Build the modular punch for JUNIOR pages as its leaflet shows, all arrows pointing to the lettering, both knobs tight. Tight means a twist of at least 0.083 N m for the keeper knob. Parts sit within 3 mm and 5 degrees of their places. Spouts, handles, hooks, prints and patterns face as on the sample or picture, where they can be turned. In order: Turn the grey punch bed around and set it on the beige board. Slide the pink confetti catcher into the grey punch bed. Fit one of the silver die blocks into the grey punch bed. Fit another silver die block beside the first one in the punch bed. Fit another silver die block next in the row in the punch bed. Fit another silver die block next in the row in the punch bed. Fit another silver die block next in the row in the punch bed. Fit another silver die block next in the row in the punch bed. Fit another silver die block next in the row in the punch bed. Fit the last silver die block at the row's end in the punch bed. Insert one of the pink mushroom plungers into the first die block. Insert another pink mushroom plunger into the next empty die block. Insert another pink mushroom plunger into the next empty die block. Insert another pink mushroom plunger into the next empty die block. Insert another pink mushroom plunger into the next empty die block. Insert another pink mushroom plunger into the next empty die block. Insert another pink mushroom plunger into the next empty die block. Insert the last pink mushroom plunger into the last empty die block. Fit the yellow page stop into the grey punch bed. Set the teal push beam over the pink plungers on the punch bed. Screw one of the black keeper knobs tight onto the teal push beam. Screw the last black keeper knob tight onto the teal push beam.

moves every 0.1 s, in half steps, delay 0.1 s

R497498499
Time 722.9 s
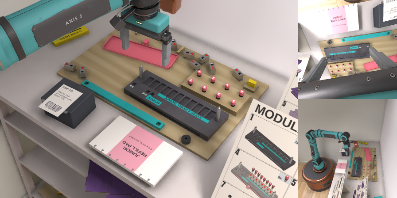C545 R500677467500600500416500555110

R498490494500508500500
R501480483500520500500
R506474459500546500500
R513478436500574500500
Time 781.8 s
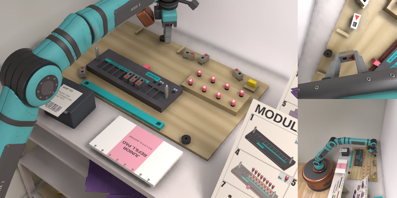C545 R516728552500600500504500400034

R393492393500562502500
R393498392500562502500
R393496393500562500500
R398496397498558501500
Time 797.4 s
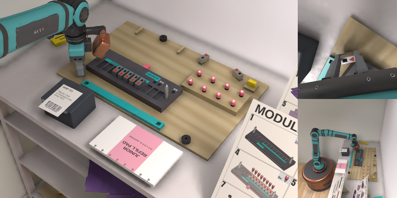C545 R445739524500600500491500600034

R529438496500426500500
R538462496500406500500
R544482497500394500500
R545492497500388500500
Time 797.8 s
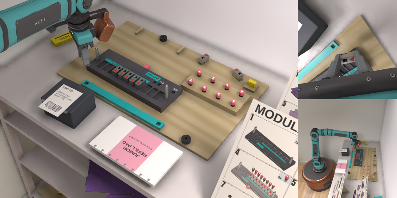C545 R449728524500600500459500591034

R545496498500386500500
R544496496500386500500
R545496496500388500500
R545496496500388500500
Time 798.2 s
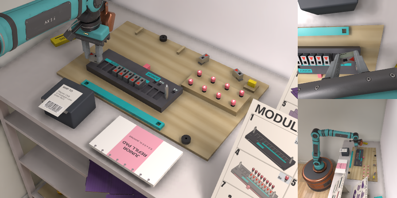C545 R458727524500600499407500536034

R544498498500388500500
R544498497500388500500
R543498497500390500500
R537500498500404500500
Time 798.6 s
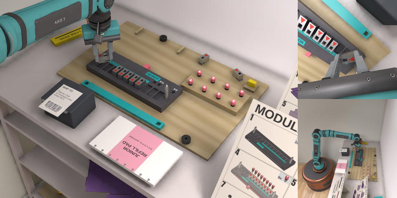C545 R467727524500600500406500467034

R529506498500424500500
R518512499500452500500
R510514498500474500500
R503510497
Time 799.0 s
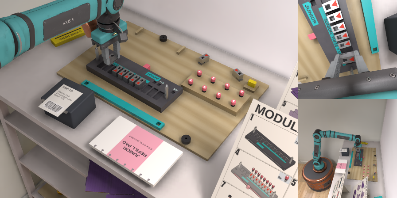C545 R472728524500600500433500426034

R500504497500496500500
R499498498
hold
hold
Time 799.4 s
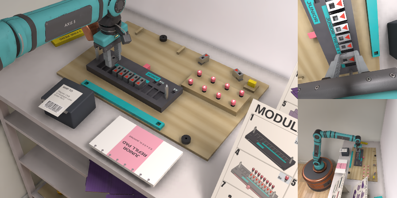C545 R473730523500600500437500422034

R499502498
R496508498
R496518498
R497524500501498502500
R500524500
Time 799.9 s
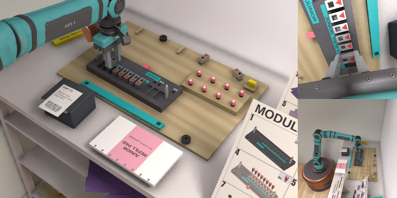C545 R473732523500600500437500423034

R500522497
R499516498
R499512498
R499508498
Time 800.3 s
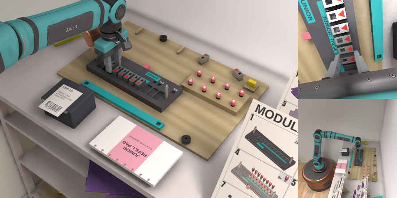C545 R473736523499600500437500422034

R499506498
hold
hold
R499498498500500500512
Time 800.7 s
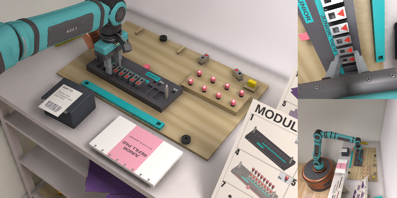C545 R473738523500600500437500422034

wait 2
R499498498
hold
R499492498
R499482498
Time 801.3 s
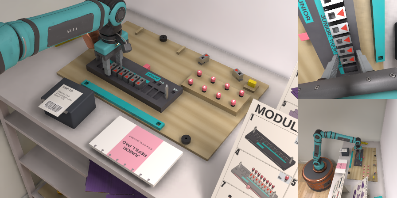C545 R473738523500600500437500422046

R499468498
R502460499
R512460503500502500500
R529466505500502500503
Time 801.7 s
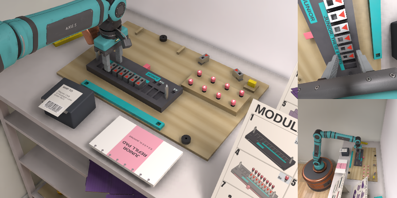C545 R473733523500600500437500422046

R563478514500506500500
R593490519500508500500
R623498526500510500500
R639498531499510498500
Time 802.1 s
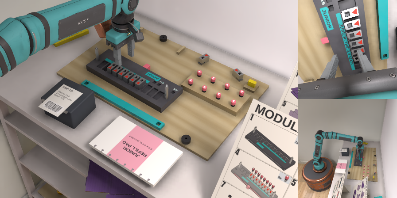C545 R485729526499600500435500424049

R648498529499510498500
R651498533500512497500
R652498530501512499500
R651498532501512499500
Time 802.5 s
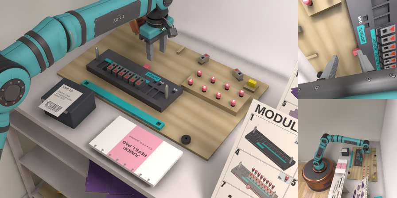C545 R512729532500600500429500429049

R649498532501510499500
R644500532499510499500
R623506526499510499500
R597516520
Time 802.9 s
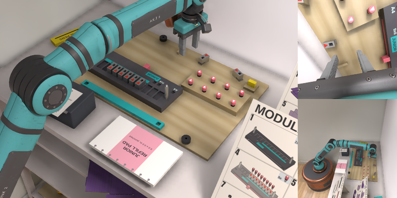C545 R535729537499600500425500433049

R560520513501506498500
R530520507
R510512503
hold
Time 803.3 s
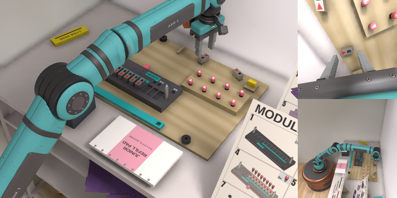C545 R550733540499600500423500437049

R497500500
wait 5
R496496499
hold
hold
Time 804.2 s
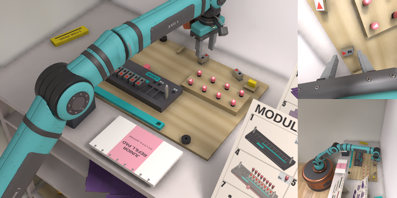C545 R550734540500600500423500437049

R497502500
R497510500
R497518500
R497524500
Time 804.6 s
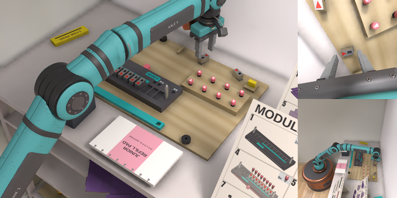C545 R550736541500600500423500437049

R496526499
R496526499
R498518499
R498510499
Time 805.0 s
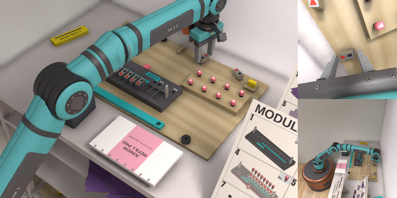C545 R549741541500600500423500437049

R498504499
R497500500500500500479
hold
hold
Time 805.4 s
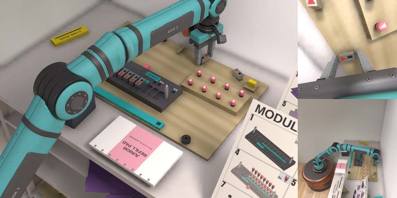C545 R549742541500600500423500437038

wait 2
R497494497498500499492
R497492497
R497484497
R496472499501502498500
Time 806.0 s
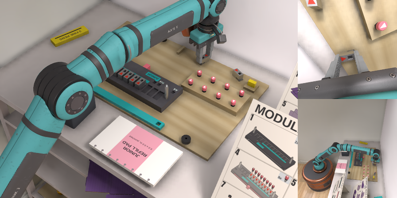C545 R549742541500600499423500437034

R486448499501512498500
R470426496500528500500
R443422491500554500500
R419436487500580500500
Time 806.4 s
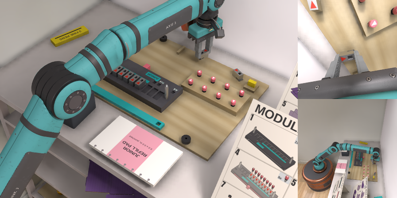C545 R548735540500600500418500442034

R396460484500602500500
R386480483500612500500
R381494483500618500500
R381496480500620500500
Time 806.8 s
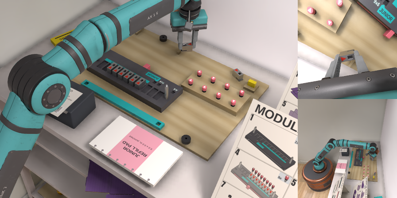C545 R531727538500600499400500495034

R378496482500620500500
R380496481500620500500
R380496483500620500500
R382496481500622500500
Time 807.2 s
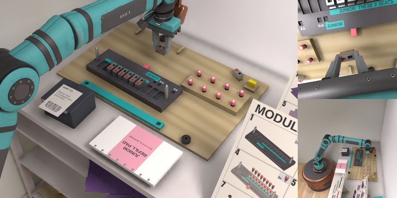C545 R510727535500600500423500564034

R381496481500622500500
R381496481500620500500
R382496482500620500500
R385496482500616500500
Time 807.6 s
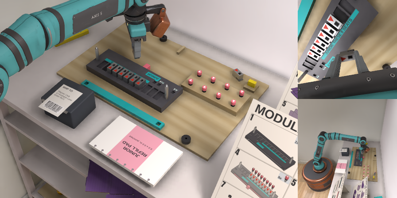C545 R492727532500600500479500598034

R399498485500604500500
R416504486500584500500
R446510491499556503500
R471516494499532503500
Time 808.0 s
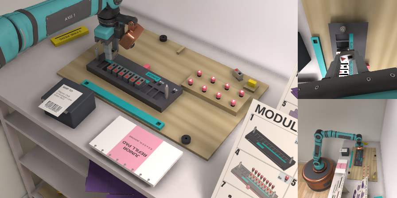C545 R470727529501600500551500586034

hold
R496504498500504500500
hold
hold
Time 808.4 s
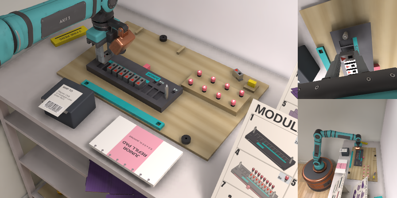C545 R467730528499600500563501578034

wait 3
R500496497
R502498496
hold
hold
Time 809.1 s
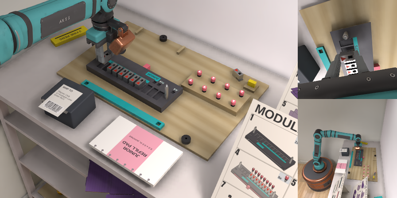C545 R467730528500600500563500578034

hold
R500502497
R500508497
R500518497
R499524498
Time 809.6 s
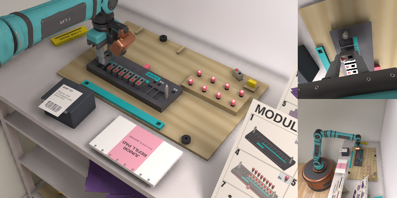C545 R467731528500600500563500578034

R500524500
R500520500
R499516498
R499512498
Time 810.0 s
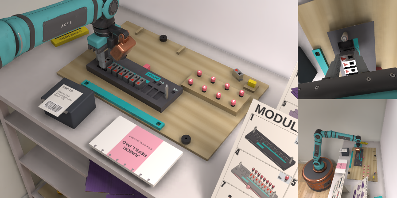C545 R467736528500600500563500578034

R499510498
R499506498
hold
hold
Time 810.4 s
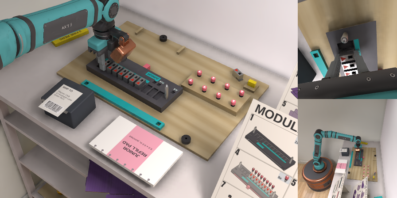C545 R467738528500600500563500578034

R499498498500502500512
hold
hold
hold
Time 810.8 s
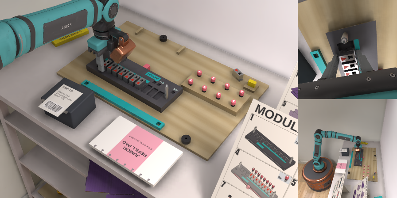C545 R467738528500600500563500577046

hold
R500492500
R500484500
R499470498
R500460497500498500500
R512458496500494500500
